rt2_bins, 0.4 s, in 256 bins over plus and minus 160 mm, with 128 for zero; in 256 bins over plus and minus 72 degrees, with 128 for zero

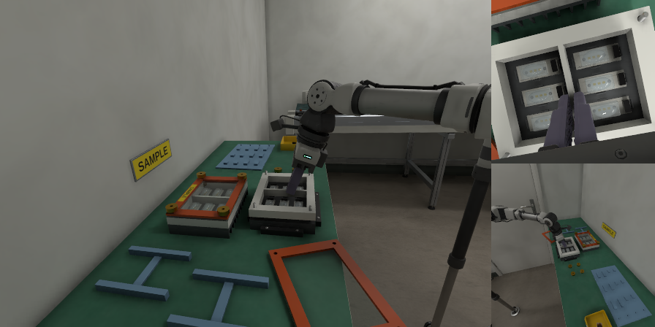R 761 14 58, 32 -8 -94, -24 -97 0, 5. Base. Camera 868 574 346, 0 -93 -36, -100 2 -6

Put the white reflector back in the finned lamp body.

0 128 128 123 128 128 128 255 128 128 128
